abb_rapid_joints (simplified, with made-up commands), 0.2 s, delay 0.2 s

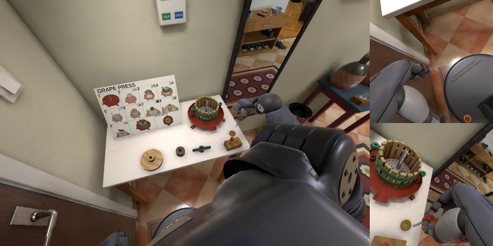R joints -38 31 47 125 34 -72 22, 280 -557 187, 0 0 -100, 82 -57 0, 3, tips 15 33 124, 16 58 125, 6 44 63, -10 42 57, -22 41 51. L joints -35 12 -14 132 8 -85 15, 180 129 60, -48 -8 -87, -87 13 47, 96, tips 15 12 123, 21 -106 124, 4 -106 125, -13 -107 122, -28 -104 102. Torso joints 795. Base. Head -39 53. Camera 89 -76 743, 48 -36 -80, -63 -78 -2
T_ROB_R: MoveAbsJ [-38.2,30.7,46.5,125.4,34.4,-72.3,22.0], v10, fine, tool0;
T_ROB_R: g_MoveTo 3.1;
T_ROB_R: Set_thumb [15.0,33.0,124.1];
T_ROB_R: Set_index [15.8,58.0,125.3];
T_ROB_R: Set_middle [6.2,44.2,62.9];
T_ROB_R: Set_ring [-9.6,41.7,56.8];
T_ROB_R: Set_little [-21.5,40.7,51.4];
T_ROB_L: MoveAbsJ [-34.9,12.3,-13.7,131.7,8.4,-84.9,14.9], v10, fine, tool0;
T_ROB_L: g_MoveTo 96.0;
T_ROB_L: Set_thumb [15.1,12.0,123.1];
T_ROB_L: Set_index [21.1,-105.7,124.2];
T_ROB_L: Set_middle [4.0,-106.3,125.3];
T_ROB_L: Set_ring [-12.5,-106.9,121.6];
T_ROB_L: Set_little [-28.1,-104.4,102.2];
Set_torso [795.5];
Set_base [0.0,0.0,0.0];
Set_head [-38.9,52.9];

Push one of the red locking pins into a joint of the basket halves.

T_ROB_R: MoveAbsJ [-29.1,48.3,41.2,109.8,49.1,-68.9,11.3], v400, fine, tool0;
T_ROB_R: g_MoveTo 0.2;
T_ROB_R: Set_thumb [16.9,49.8,118.5];
T_ROB_R: Set_index [18.7,41.7,118.7];
T_ROB_R: Set_middle [6.1,45.2,63.1];
T_ROB_R: Set_ring [-10.6,42.6,55.8];
T_ROB_R: Set_little [-21.5,41.7,50.5];
T_ROB_L: MoveAbsJ [-34.8,12.3,-13.7,131.7,8.4,-85.0,15.0], v10, fine, tool0;
T_ROB_L: Set_middle [4.0,-106.2,125.3];
Set_base [-0.1,0.0,0.0];
